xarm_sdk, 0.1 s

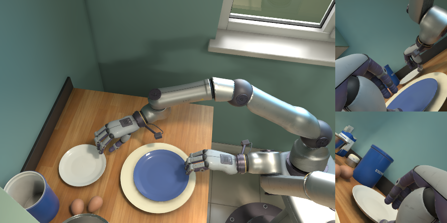R 812 -290 55, 59 19 -78, 75 23 62, 29, tips 17 28 136, 24 74 138, 6 74 138, -14 74 134. L 524 -155 82, 66 -13 -74, -72 16 -67, 27, tips 17 -28 137, 24 -72 138, 6 -72 138, -14 -73 133. Camera 722 258 982, -14 -59 -80, -98 19 3
right.set_servo_cartesian([812.3, -289.8, 55.0, 141.6, -0.4, 107.1])
right.set_gripper_position(233)
right.move_thumb(16.8, 28.4, 136.5)
right.move_index(24.5, 73.7, 138.3)
right.move_middle(5.5, 74.2, 138.0)
right.move_ring(-13.9, 74.3, 133.9)
left.set_servo_cartesian([524.1, -154.8, 81.8, -137.8, 0.4, -101.9])
left.set_gripper_position(219)
left.move_thumb(16.5, -28.4, 136.6)
left.move_index(24.3, -72.0, 137.8)
left.move_middle(5.5, -72.3, 137.6)
left.move_ring(-13.7, -72.8, 133.5)

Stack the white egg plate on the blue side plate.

right.set_servo_cartesian([812.3, -289.8, 55.0, 141.6, -0.4, 107.0])
right.set_gripper_position(232)
right.move_thumb(16.8, 28.5, 136.4)
right.move_index(24.1, 73.7, 138.3)
right.move_middle(5.5, 73.9, 138.3)
right.move_ring(-13.6, 74.3, 133.9)
left.set_servo_cartesian([514.6, -145.0, 106.8, -136.5, -0.4, -102.0])
left.set_gripper_position(201)
left.move_thumb(16.4, -30.2, 136.6)
left.move_index(24.2, -71.9, 137.7)
left.move_middle(5.5, -72.4, 137.6)
left.move_ring(-13.9, -72.9, 133.4)
